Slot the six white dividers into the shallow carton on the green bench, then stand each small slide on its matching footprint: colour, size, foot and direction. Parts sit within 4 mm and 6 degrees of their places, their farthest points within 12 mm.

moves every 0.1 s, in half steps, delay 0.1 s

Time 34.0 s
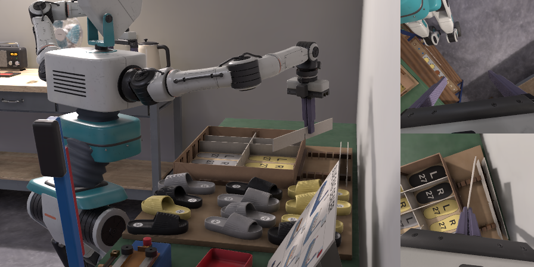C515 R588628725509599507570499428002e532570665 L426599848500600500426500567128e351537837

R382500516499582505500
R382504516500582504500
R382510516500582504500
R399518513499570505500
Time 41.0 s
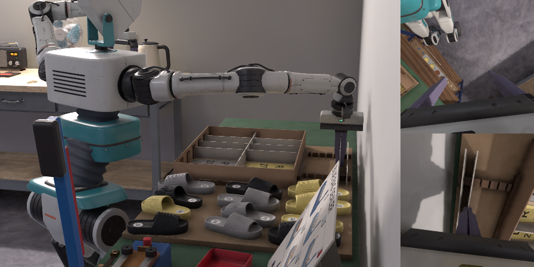C515 R612650706503599512403500525002e538577678 L426599848500600500426500567128e351537837

R500420500
R495410503500498500500
R471426514500482500500
R443452529500462500500e482478453
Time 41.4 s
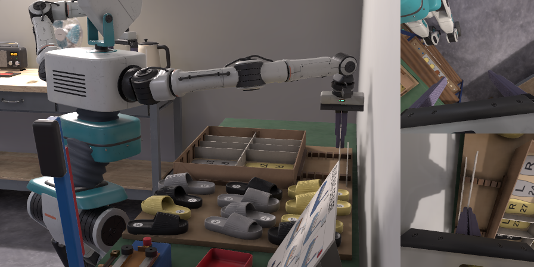C515 R611633707503599512403500523002e537572678 L426599848500600500426500567128e351537837

R419474536501446502500
R403488540501438502500
R392498538502432503500
R388500531502430503500
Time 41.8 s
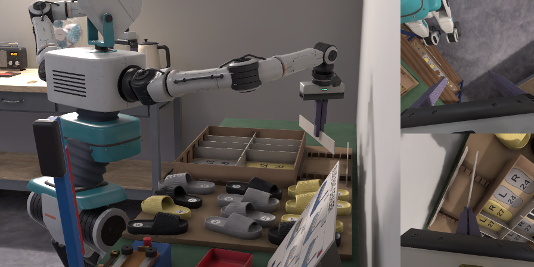C515 R593628715499599512402501482002e533570666 L426599848500600500426500567128e351537837

R388500519502430503500
R388502510502428503500
R386502499503428505500
R386502488501430506500
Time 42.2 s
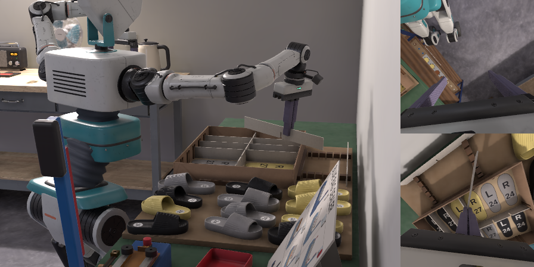C515 R569628718492599510425501434002e528576656 L426599848500600500426500567128e351537837

R388506480500432504500
R395512476500436504500
R415522478500450504500
R442528483500464504500
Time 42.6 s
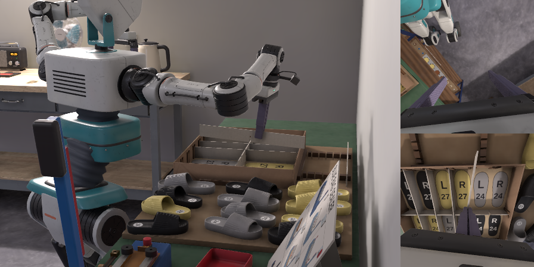C515 R546629714487599505464500407002e522583647 L425599848500600500426500567128e351537837

R472520491
R491508496501494502500
hold
hold
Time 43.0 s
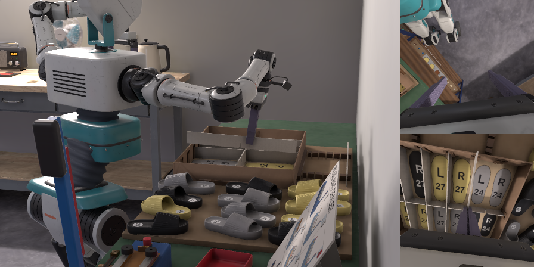C515 R540633712485599504475500403002e519586644 L426599848500600500426500567128e351537837

R500510500
R502518499498500501500
R505516497e499506503
R508508498e501506502
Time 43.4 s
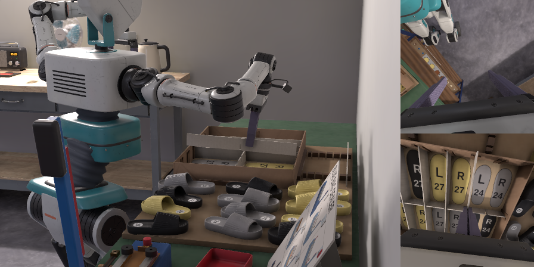C515 R540635712484599503475499403002e519586644 L426599848500600500426500567128e351537837

R506506499501500497500e497508499
R503508501500500496500
R501510502500500496500
R500514500498500497500
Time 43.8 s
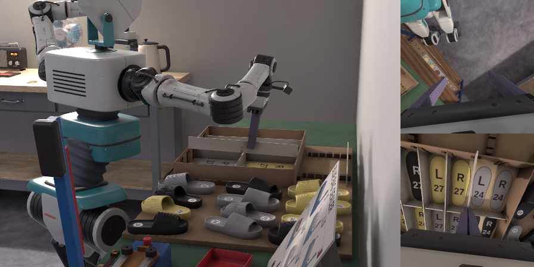C515 R542637712486599503475500403002e519588644 L426599848500600500426500567128e351536837

R497524499
R497536499499500498500
R498544501
R498546501
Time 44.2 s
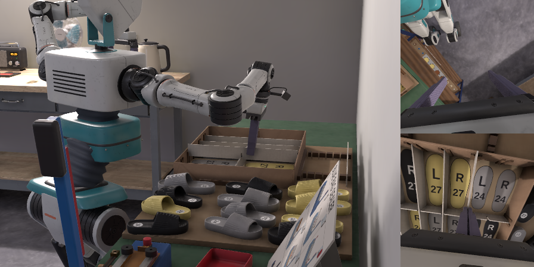C515 R541643712488599502476499403002e518588644 L426599848500600500426500567128e351537837

R499540498
R499532498
R499518498
R500512500
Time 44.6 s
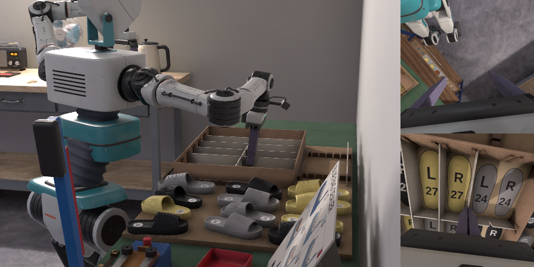C515 R541649712488599503475500403002e517589643 L425599848500600500426500567128e351536837

hold
hold
R499506498500500500513
R500502500
R500500500
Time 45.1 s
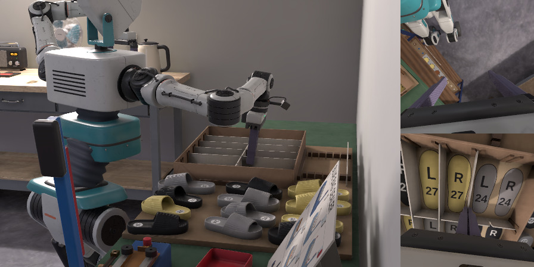C515 R541649712488599503475500403002e517589643 L425599848500600500426500567128e351537837

hold
hold
hold
hold
R504462500
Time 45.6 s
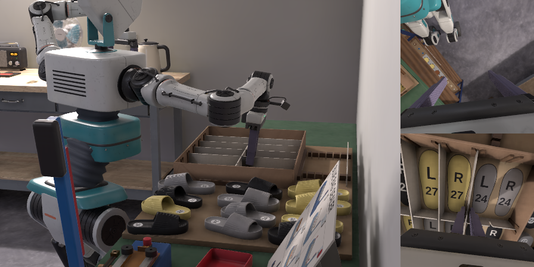C515 R541650712488599502475499403015e517589643 L426599848500600500426500567128e351537837

R513430499500496500500
R538432501498480497500
R566452501494462494500
R591470505493446492500
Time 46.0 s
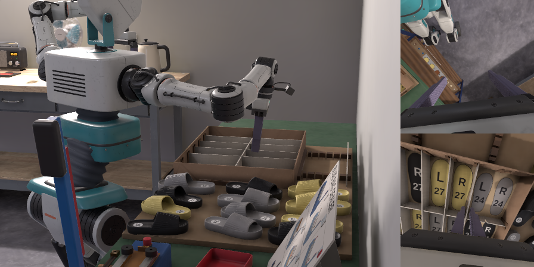C515 R547637712490599501485499401015e520586645 L425599848500600500426500567128e351536837

R608484506494436490500
R615494507496432489500
R618496507497432488500
R618498507499432487500
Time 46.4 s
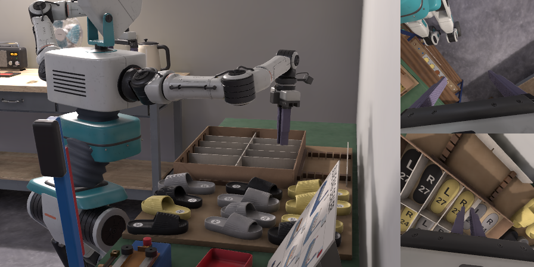C515 R570634713497600494532495405015e528577655 L426599848500600500426500567128e351536837

R616498508500430484500
R617498510503430485500
R618498512504430486500e517478548
R618502512505430485500
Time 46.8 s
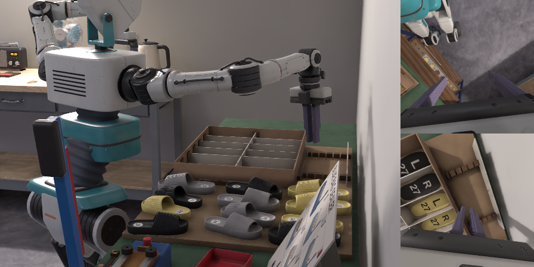C515 R595633715509600497574491434015e533572666 L425599848500600500426500567128e351536837

R614506512505434485500
R589520510505448488500
R562526508505464493500
R533518504504482495500
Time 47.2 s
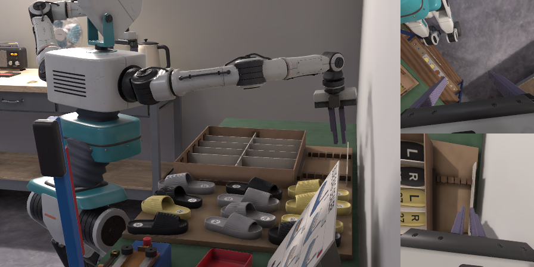C515 R616636718516599506595486470015e537571679 L426599848500600500426500567128e351537837

R512508500
hold
R500500500499500498500
R500500500
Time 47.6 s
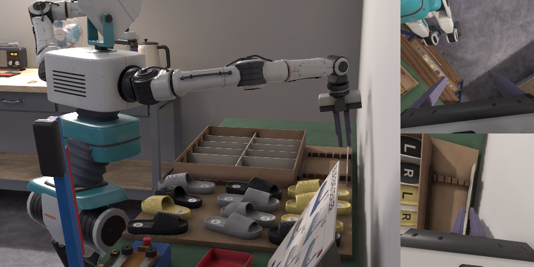C515 R619637718517598508596485475015e538572683 L425599848500600500426500567128e351537837

hold
hold
hold
R505528501
R511552503
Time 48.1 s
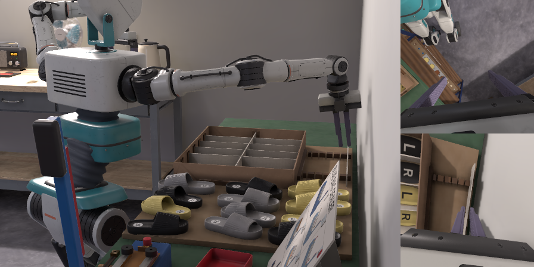C515 R619638718518598508596485475015e538572682 L425599848500600500426500567128e351537837

R512552505
R507536505500500500485
R504520502
R501508502
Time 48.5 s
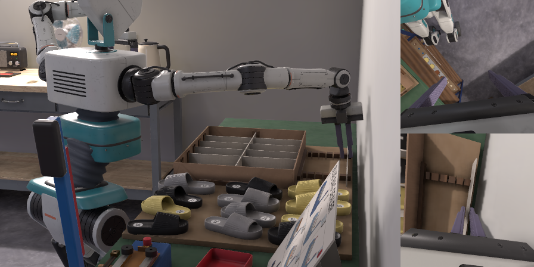C515 R621648719517598507596485475015e539576686 L426599848500600500426500567128e351537837

hold
R500500500
hold
hold
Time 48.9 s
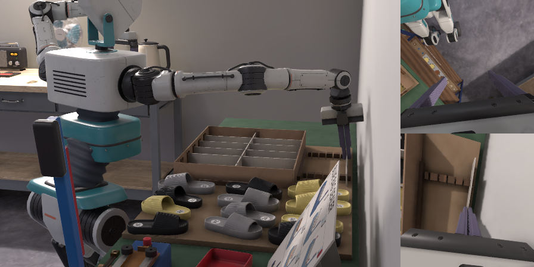C515 R621648719517598508596485475002e539577687 L426599848500600500426500567128e351537837

hold
hold
R494474501
R490446503
R488406503
